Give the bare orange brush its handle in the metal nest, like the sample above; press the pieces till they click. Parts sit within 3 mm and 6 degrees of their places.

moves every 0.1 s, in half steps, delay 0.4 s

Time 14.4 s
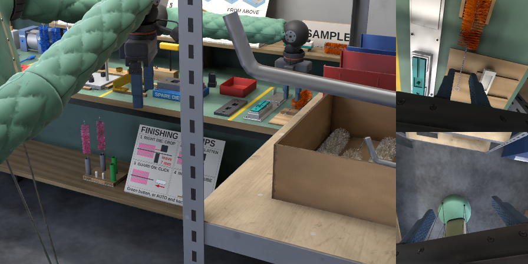C523 R472608561500600500490500401110e409594461 L577670731500600500588500453028e459611780

L498508499
hold
hold
L496498498500500500472
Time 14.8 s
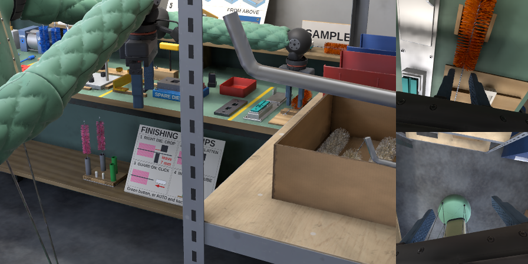C523 R472608561500600500490500401110e409594461 L580679737499600500589500453028e460614778

hold
L497496501
hold
hold
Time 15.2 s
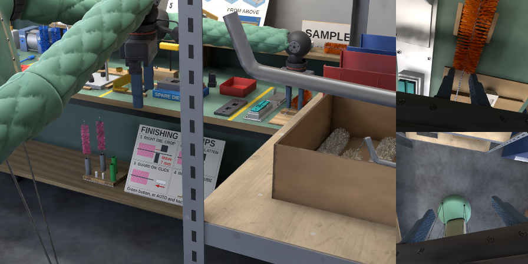C523 R472608561500600500490500401110e409594461 L580680737500600500588500453028e460614778

hold
L498484499
L498460499
L489442503e505478503
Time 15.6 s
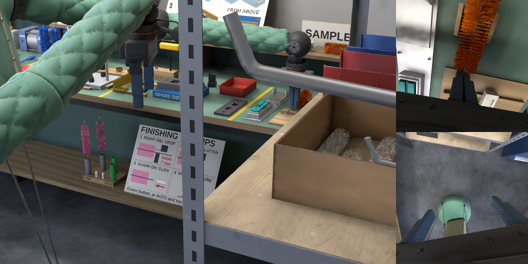C523 R472608561500600500490500401110e409594461 L580680737500600500588500453001e460614778

L475436514
L452446527
L429474542
L424502546
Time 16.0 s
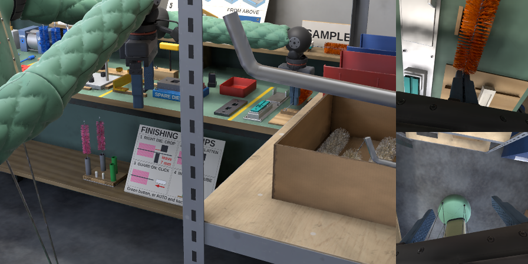C523 R472608561500600500490500401110e409594461 L580674737500600500588500453001e460613779

L438518535
L457528522
L479528509e495508502
L492520503
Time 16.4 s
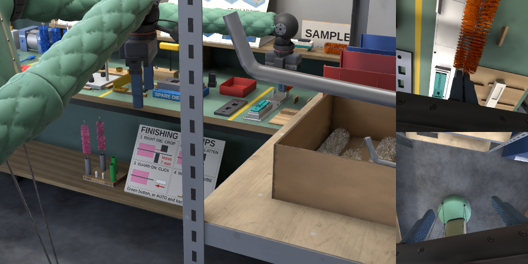C523 R472607561500600500490500401110e409594461 L566667745500600500588500453001e448609793

L497506501
hold
hold
hold
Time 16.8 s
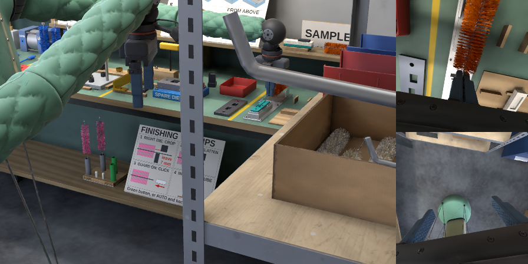C523 R472608561500600500490500401110e409594461 L561673748500600500588500453001e443610797

hold
L496502498498500495500
L496506498497500492500
L496508500
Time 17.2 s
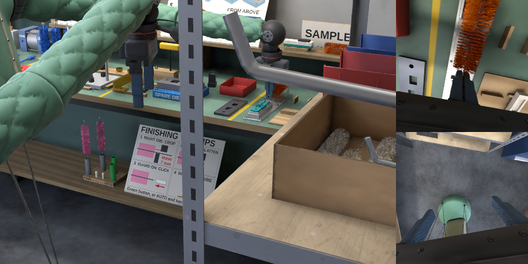C523 R472608561500600500490500401110e409594461 L560673748500600500589500453001e443610797

L496510498
L496510498500498500500
L496506500
L497502501500498500500
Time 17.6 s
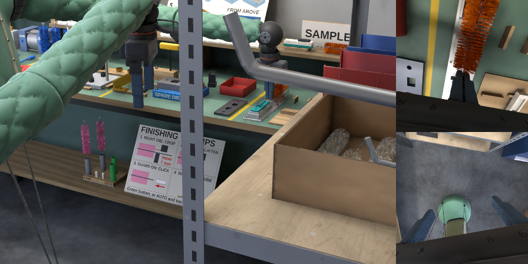C523 R472608561500600500490500401110e409594461 L560675748503600499588497453001e442611799

hold
hold
hold
hold
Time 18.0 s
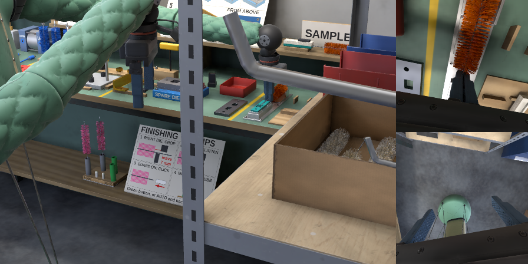C523 R472608561500600500490500401110e409594461 L560677748503600498589497455001e441612798

L496496498500500500515
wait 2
L498496499
L499482497
L500460496501500503500
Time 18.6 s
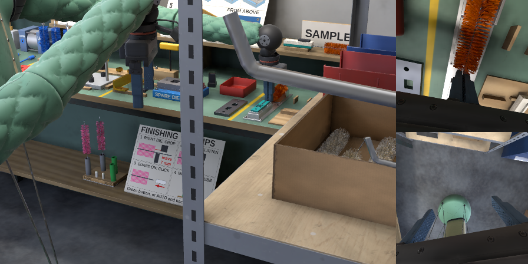C523 R472608561500600500490500401110e409594461 L560677748503600498589497455016e441612798

L510448481503500504530
L528452456503500504500
L543464435
L553484421502502501500e572504423
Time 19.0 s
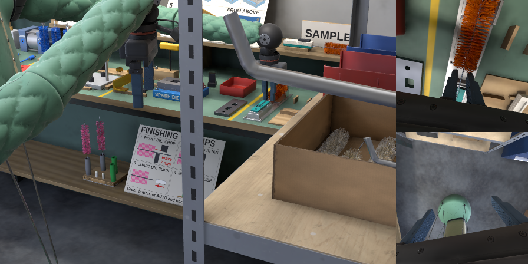C523 R472608561500600500490500401110e409594461 L560673748502600499589498455016e442611798

L556494414e575506413
L558494411e574506406
L553494421
L545496431
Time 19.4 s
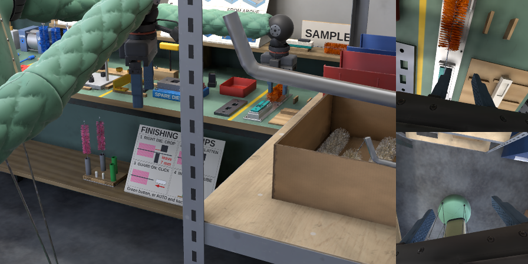C523 R472608561500600500490500401110e409594461 L569667736500600500589500454046e453610788

L536500444
L523504460500502500500
L510506481
L504502493
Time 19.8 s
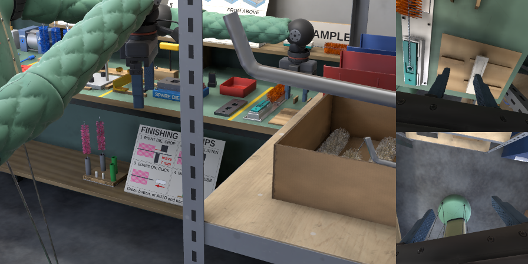C523 R472608561500600500490500401110e409594461 L581667718500600500589500454046e466611772

hold
hold
hold
hold
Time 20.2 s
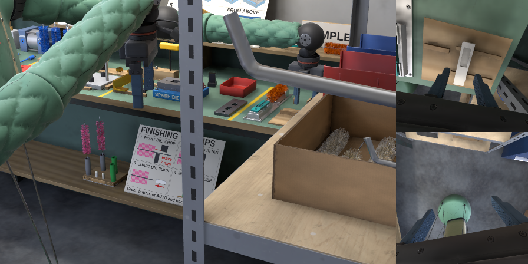C523 R472608561500600500490500401110e409594461 L585668712499600500588501453046e469611766

hold
L497498501
L496498503
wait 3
L500512500
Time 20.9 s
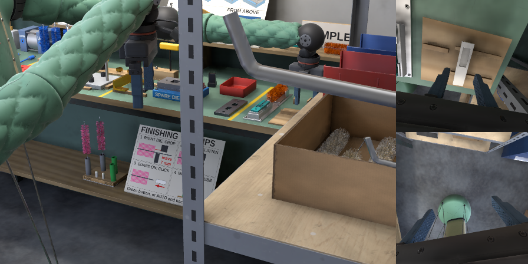C523 R472608561500600500490500401110e409594461 L585668712500600500588500453046e469611765

L500528500
L500536500
L499532502
L497524501
L497514501
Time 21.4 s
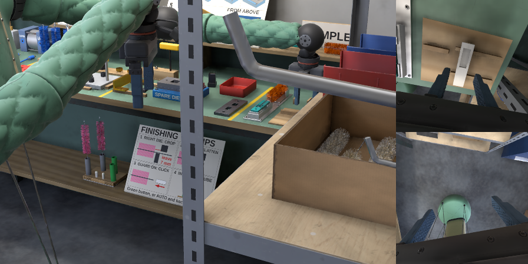C523 R472608561500600500490500401110e409594461 L585670712500600500588500453046e469613765

L498506499
hold
L497498501
L496498503501500498460e510498485
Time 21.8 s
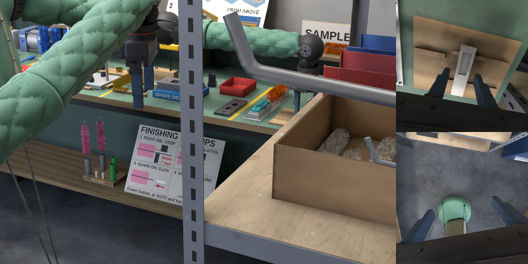C523 R472608561500600500490500401110e409594461 L585677713499600500588501453046e469615764

L497496501500500500460
L498494499498500499460
L498496499498500499474
L497494501
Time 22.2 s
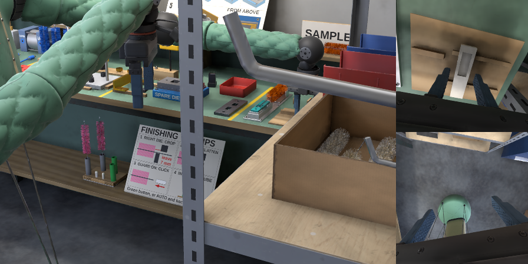C523 R472608561500600500490500401110e409594461 L585678713500600500588500453046e469615764

L495474502
L488454505
L472444515
L450450526
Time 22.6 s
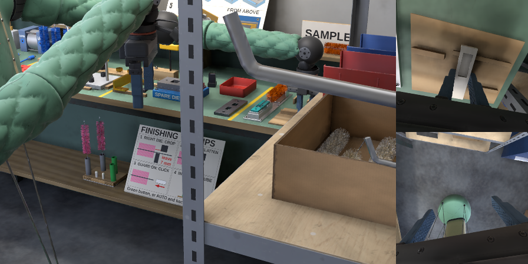C523 R472608561500600500490500401110e409594461 L585678713500600500588500453026e469615764

L429468537e463494557
L416490544e452498565
L411498546
L411500544
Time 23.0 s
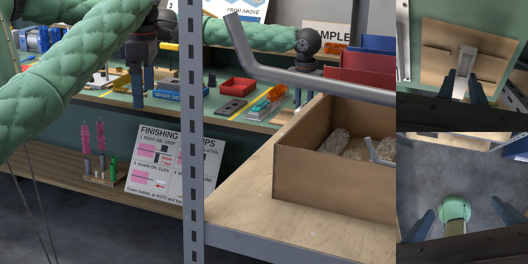C523 R472608561500600500490500401110e409594461 L581669715500600500588500453026e465612772

L423504539
L437508530
L455514521
L474516511
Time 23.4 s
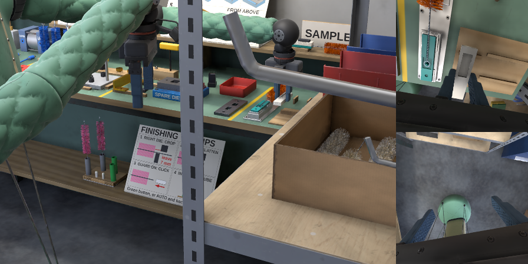C523 R472608561500600500490500401110e409594461 L563666724501600500588499453026e451611790

L487512502
L495502502
hold
hold
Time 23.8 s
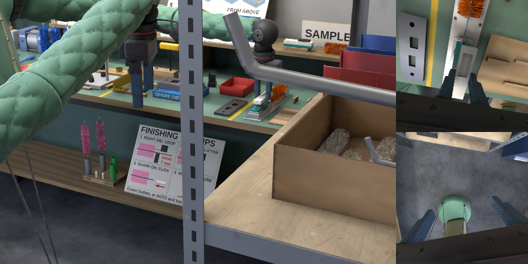C523 R472608561500600500490500401110e409594461 L551669730500600500588500453026e443612797

hold
hold
L499496497
hold
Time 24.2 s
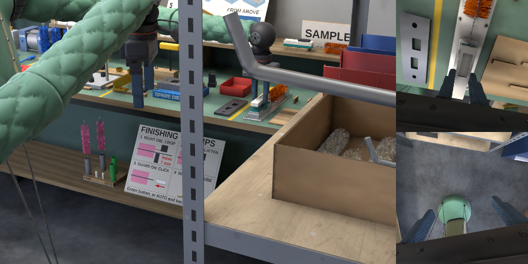C523 R472608561500600500490500401110e409594461 L550670730500600500588500453026e442612797

L499496497
hold
hold
hold
L497502501500498500500
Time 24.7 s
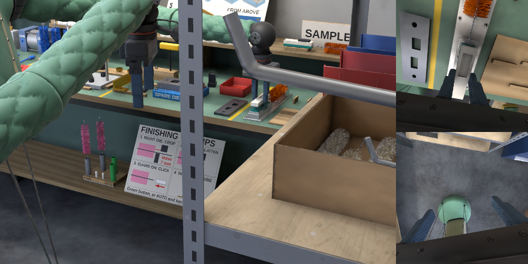C523 R472608561500600500490500401110e409594461 L551670730500600500588500453026e443612797

L497508501
L497510501
L497508501
L498508499
L498508499e510504489
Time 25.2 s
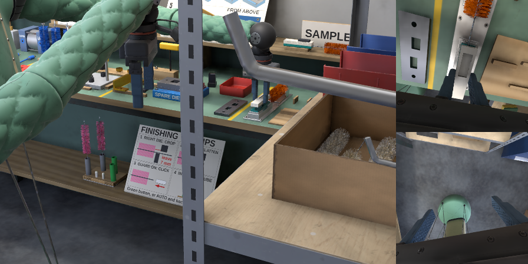C523 R472608561500600500490500401110e409594461 L551671730500600500589500454026e443612797

L496510498e510504489
L496514498
L496508498500500500500
L498500499
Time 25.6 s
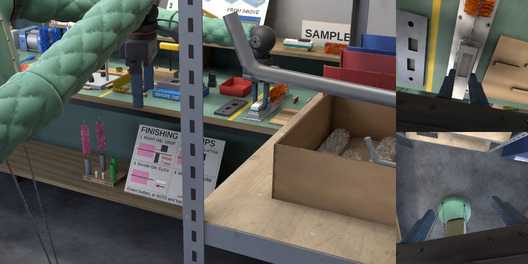C523 R472608561500600500490500401110e409594461 L551674730500600500589500454026e443613797

L498498499
hold
hold
L496498500500500500515
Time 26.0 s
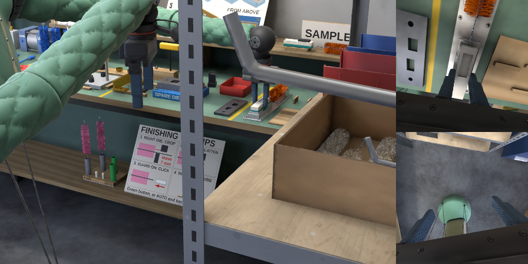C523 R472608561500600500490500401110e409594461 L551674730500600500589500454026e443613797

L496498500500500500512
hold
hold
L498492499
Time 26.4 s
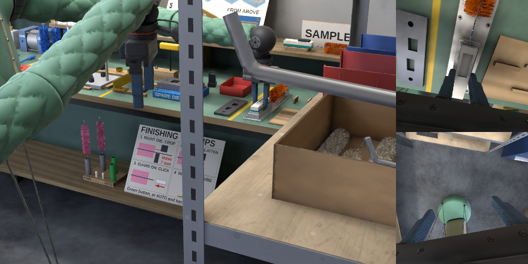C523 R472608561500600500490500401110e409594461 L551674730500600500589500454026e443613797

L498470499
L498446504500498500493
L489440526503490499500
L480448551506480497500
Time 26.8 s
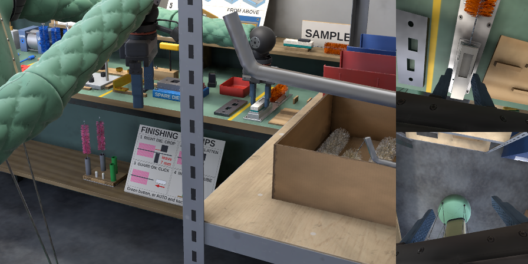C523 R472608561500600500490500401110e409594461 L550674730500600500589500454038e442613797

L473468574508472497500
L470486588508466497500e464480533
L467498593511464497500
L467498598511464497500
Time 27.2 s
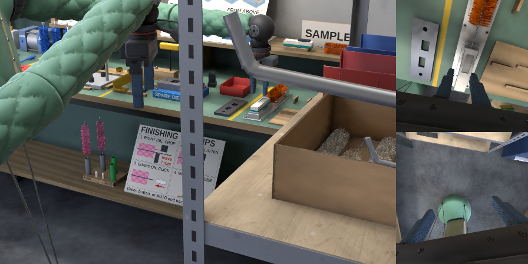C523 R472608561500600500490500401110e409594461 L549664734500600502591500459031e441610799

L467498589510468498500
L472496575509472500500
L479496557507478499500
L484496539504484500500
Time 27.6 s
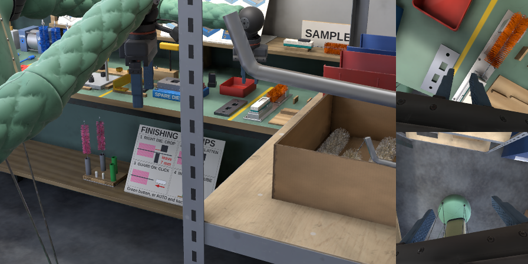C523 R472608561500600500490500401110e409594461 L543662753502600509599500483031e432604808

L491496518
L495496504502498501500
hold
hold
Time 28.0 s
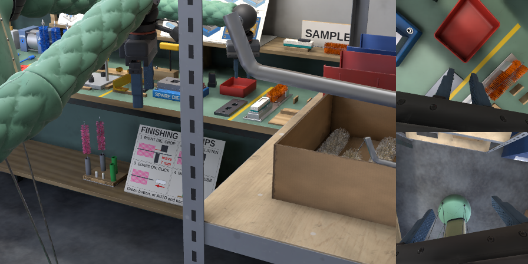C523 R472608561500600500490500401110e409594461 L537662770500599515600500504031e422601815

B500499501
B498491506
B495478517
B492465529
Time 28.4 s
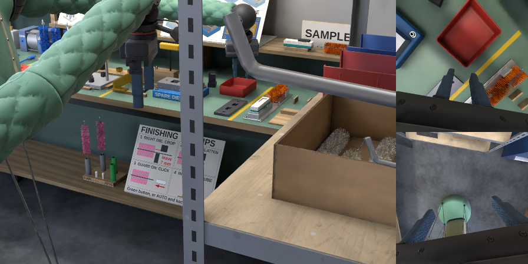C523 R472608561500600500490500401110e409594461 L537662770499599515600500505031e422601815

B490455536
B489450540
B489451539
B491459533
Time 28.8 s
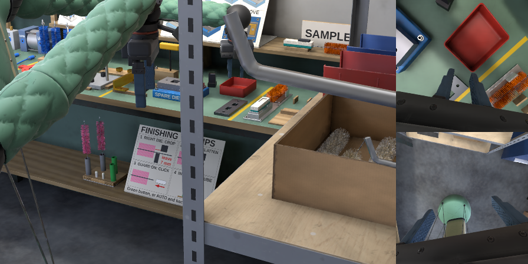C523 R474608561500600500495500400110e414594455 L527662773498599515599500510031e410601811

B493470524
B496485512
hold
hold
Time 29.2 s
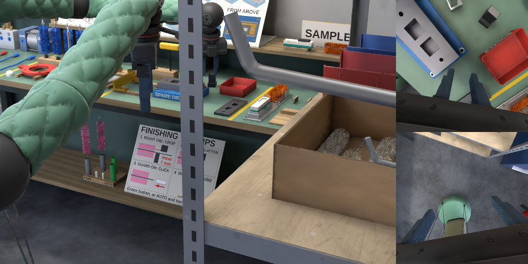C523 R475608555500600500506500400110e429594447 L505660772497599515598500521031e385601798

hold
hold
hold
hold
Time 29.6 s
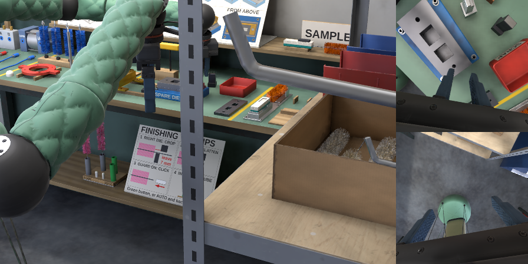C523 R476608556500600500508500400110e432594445 L501662773496599515597500523031e380601795

hold
hold
hold
L477496506498504499500
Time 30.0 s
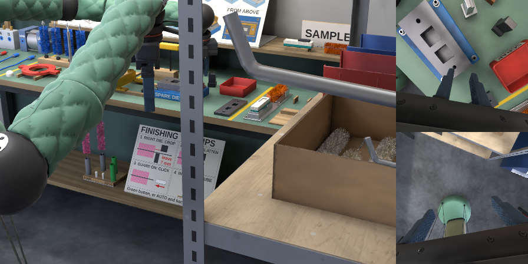C523 R476608555500600500508500400110e432594445 L501661773496599515597500523031e380601796

L453496516498510499500
L431498527496520500500
L418500532492526498500
L412502535491528500500
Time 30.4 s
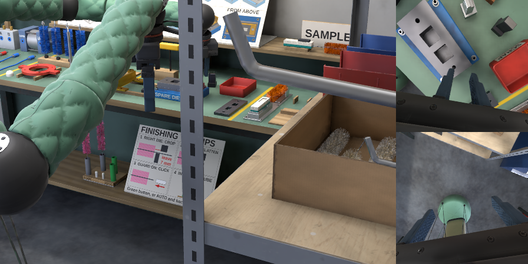C523 R476608556500600500508500400110e432594445 L499662774497599514598500522031e378601796

L410502534491528500500
L409502536491528500500
L413502533490528502500
L410502534490528502500
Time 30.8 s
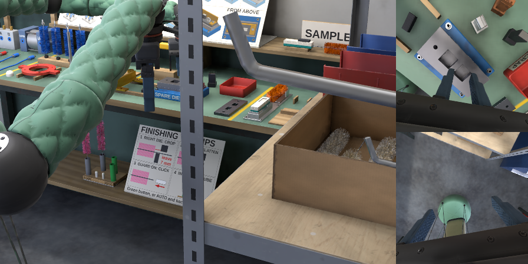C523 R476607556500600500508500400110e432594445 L483663780499599510600500504031e360593802

L415504532491526500500
L430516526495520502500
L450528519496512503500
L470530509
